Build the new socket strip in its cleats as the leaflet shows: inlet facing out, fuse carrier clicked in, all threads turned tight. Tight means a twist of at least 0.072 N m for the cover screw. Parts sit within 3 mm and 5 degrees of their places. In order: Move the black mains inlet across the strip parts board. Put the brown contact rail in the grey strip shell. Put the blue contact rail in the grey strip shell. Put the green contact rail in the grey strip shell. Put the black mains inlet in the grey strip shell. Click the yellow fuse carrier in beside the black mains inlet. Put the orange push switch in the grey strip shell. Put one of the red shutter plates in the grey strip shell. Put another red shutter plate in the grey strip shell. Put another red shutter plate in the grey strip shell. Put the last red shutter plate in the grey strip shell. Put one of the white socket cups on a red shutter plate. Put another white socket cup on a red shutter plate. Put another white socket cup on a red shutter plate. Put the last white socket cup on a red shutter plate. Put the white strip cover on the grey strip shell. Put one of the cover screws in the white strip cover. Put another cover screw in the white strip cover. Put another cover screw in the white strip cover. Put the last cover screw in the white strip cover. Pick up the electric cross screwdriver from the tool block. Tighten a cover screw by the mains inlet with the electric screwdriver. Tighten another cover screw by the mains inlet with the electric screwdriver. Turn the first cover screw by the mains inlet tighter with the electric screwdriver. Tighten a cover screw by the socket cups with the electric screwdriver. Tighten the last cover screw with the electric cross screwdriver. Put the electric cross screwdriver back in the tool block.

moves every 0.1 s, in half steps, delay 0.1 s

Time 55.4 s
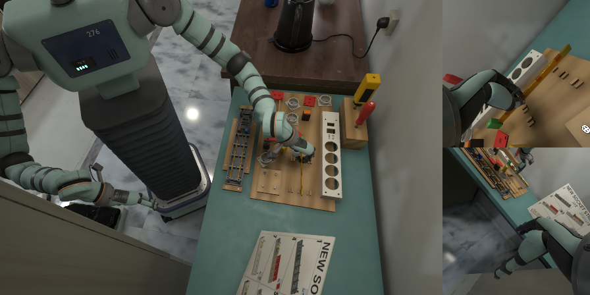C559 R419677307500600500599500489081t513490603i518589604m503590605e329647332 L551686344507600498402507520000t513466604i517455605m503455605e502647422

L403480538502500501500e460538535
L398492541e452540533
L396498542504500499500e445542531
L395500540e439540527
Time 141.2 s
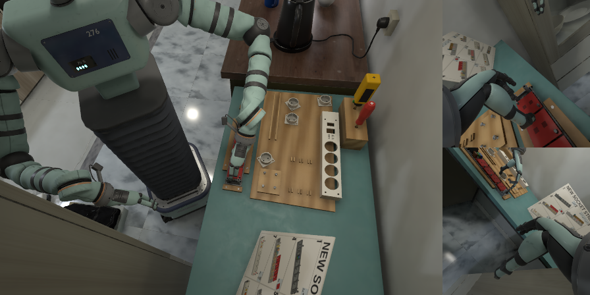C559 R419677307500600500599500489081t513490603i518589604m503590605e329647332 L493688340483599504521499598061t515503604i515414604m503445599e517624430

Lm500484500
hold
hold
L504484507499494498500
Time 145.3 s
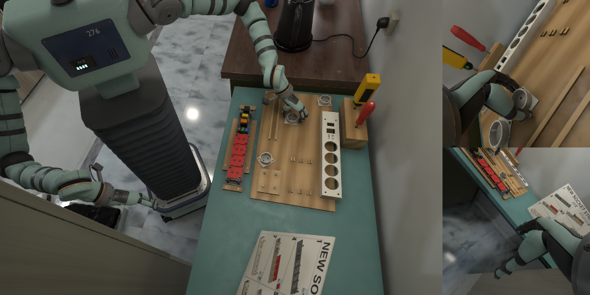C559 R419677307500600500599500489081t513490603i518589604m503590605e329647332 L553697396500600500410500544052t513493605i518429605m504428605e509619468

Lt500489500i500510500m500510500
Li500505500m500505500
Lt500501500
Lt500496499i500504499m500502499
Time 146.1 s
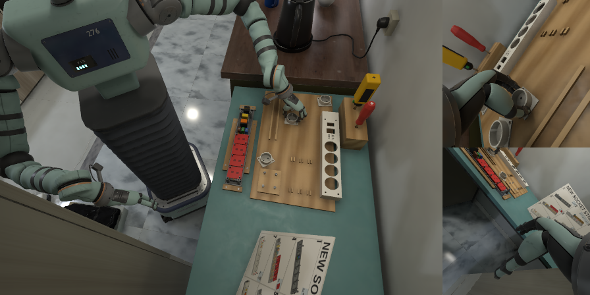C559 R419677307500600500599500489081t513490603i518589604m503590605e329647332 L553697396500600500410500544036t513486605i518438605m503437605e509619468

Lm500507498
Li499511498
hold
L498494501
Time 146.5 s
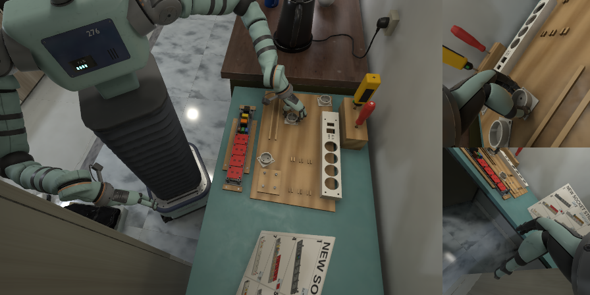C559 R419677307500600500599500489081t513490603i518589604m503590605e329647332 L553697396500600500410500544036t513486605i518438605m503437605e509619468

L498476501
L494458500
L473452494
L451454483500498500500
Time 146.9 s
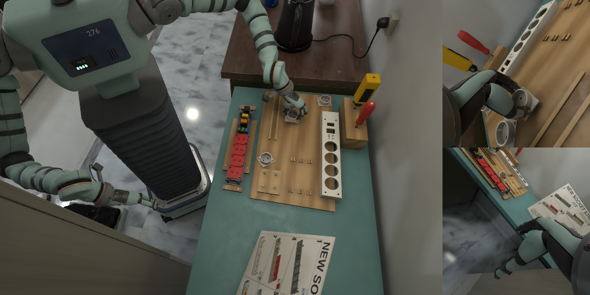C559 R419677307500600500599500489081t513490603i518589604m503590605e329647332 L552692395500600500410500544036t513486605i518438605m503437605e509616469

L427470472e498506501
L410488465e494530494
L403496463498498501500e490546488
L403498463
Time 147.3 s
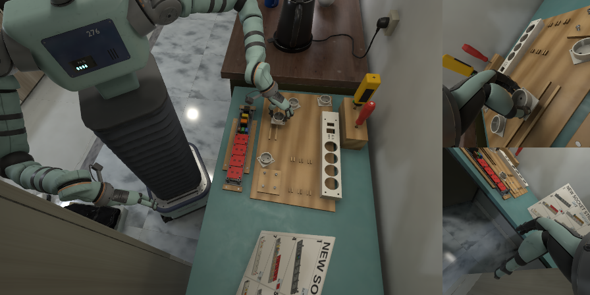C559 R419677307500600500599500489081t513490603i518589604m503590605e329647332 L535687389500600500409500542036t513486605i518438605m503437605e509617470

L403498463
L403496463500498500500
L405496464
L412498466e473566460
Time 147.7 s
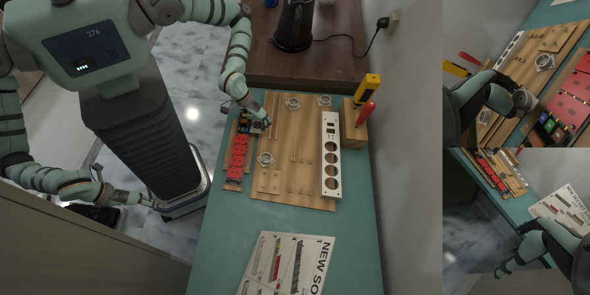C559 R419677307500600500599500489081t513490603i518589604m503590605e329647332 L514687380500600499409501541036t513486605i518438605m503437605e505631465

L431500473e477550465
L451502482e480536475
L472508492501498502500
L489510499
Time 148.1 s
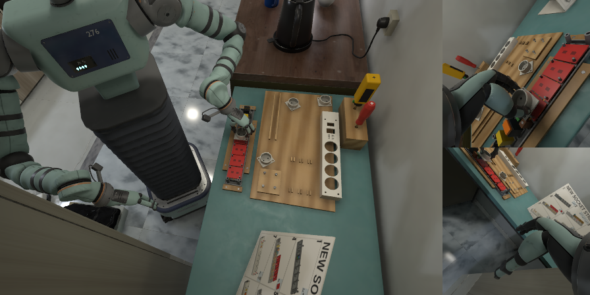C559 R419677307500600500599500489081t513490603i518589604m503590605e329647332 L501688374500600499409501541036t513486605i518438605m503437605e499643457

L497508503t500482496
L499504502
hold
hold
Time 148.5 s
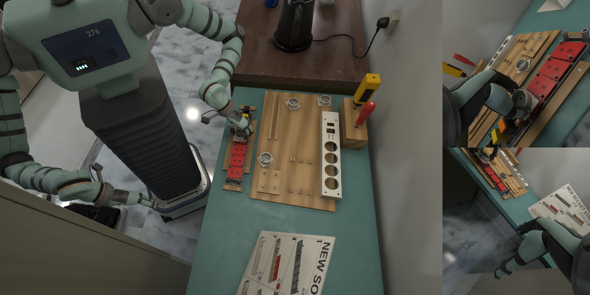C559 R419677307500600500599500489081t513490603i518589604m503590605e329647332 L500690375500600500408500540036t512486605i518438605m503437605e498644457

hold
L500496500498502499500
L502498499
L502502499
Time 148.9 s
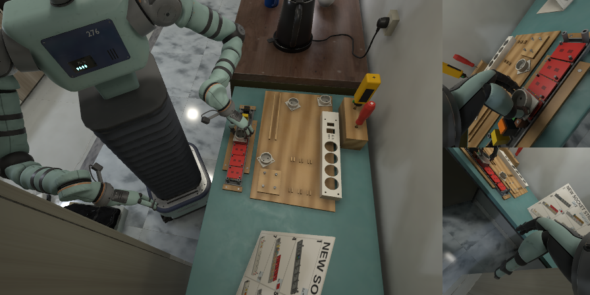C559 R419677307500600500599500489081t513490603i518589604m503590605e329647332 L501690374500600499409501541036t512486605i518438605m503437605e498644457

L500502500
L498502501500502500500
L498502501500504500500
hold
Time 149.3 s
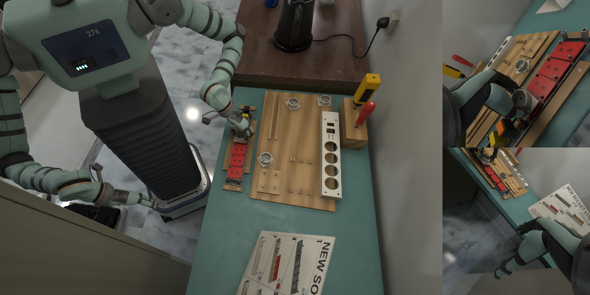C559 R419677307500600500599500489081t513490603i518589604m503590605e329647332 L501691374500600499409501542036t512486605i518438605m503437605e499644457

L499500502500498500500
L498500501500494500500
L498500501500494500500
hold
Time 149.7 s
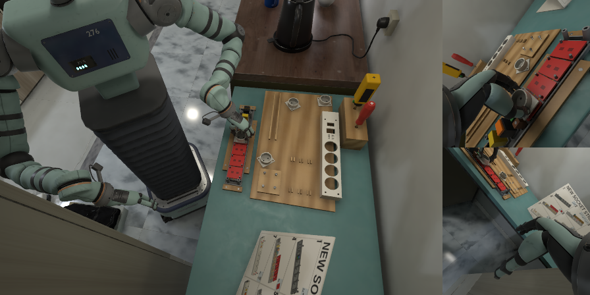C559 R419677307500600500599500489081t513490603i518589604m503590605e329647332 L501692374500600499408501540036t512486605i518438605m503437605e498644457

L496498501500502500500
L496498501500504500500
hold
hold
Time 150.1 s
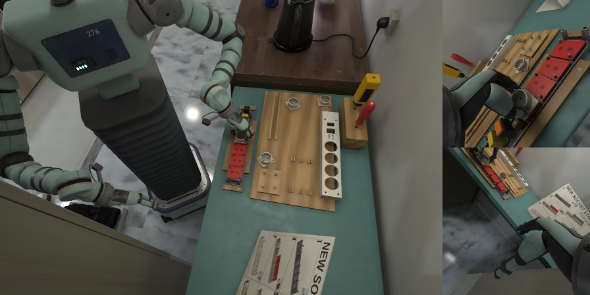C559 R419677307500600500599500489081t513490603i518589604m503590605e329647332 L501692374500600499409500541035t512486604i518438605m503437605e498644457

L499500502498500501500
L499504502496500501500
L498504501t502483497
L498502501t501487498i499508498m501505499
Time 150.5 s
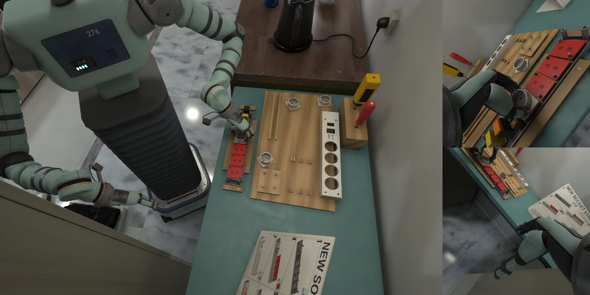C559 R419677307500600500599500489081t513490603i518589604m503590605e329647332 L501693374499600497409501541036t512486605i518438605m503437605e498644458

Lt500496500i500503500m500502500
Lt500501500i500499500m500499500
Lt500501500i500499500m500499500
Lt500501500i500498500m500498500
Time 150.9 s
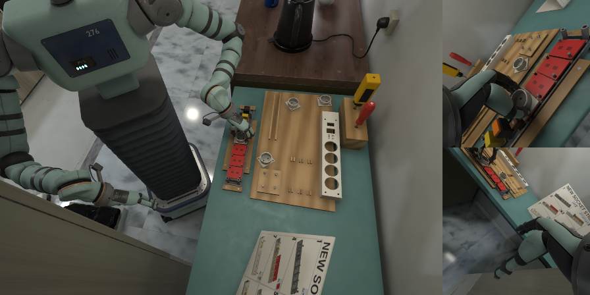C559 R419677307500600500599500489081t513490603i518589604m503590605e329647332 L501693374500600497409501541039t512488605i518437605m503436605e498644458

Lt500502500i500498500m500497500
Lt500505500i500493500m500494500
Li500493500
Lt501503500
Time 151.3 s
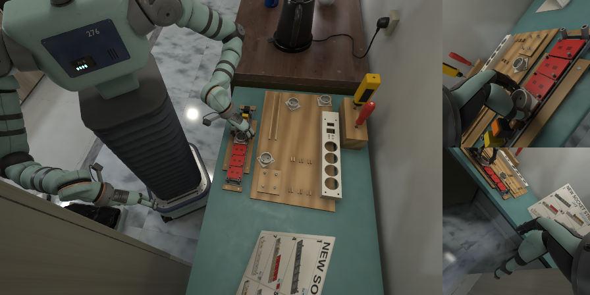C559 R419677307500600500599500489081t513490603i518589604m503590605e329647332 L501693374499600497409501541047t512491605i518432606m503431605e498644458

hold
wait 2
L503478503500498500500i500499500m501499500
L513462509500496500500e512484507
L542468523500492500500e523464520
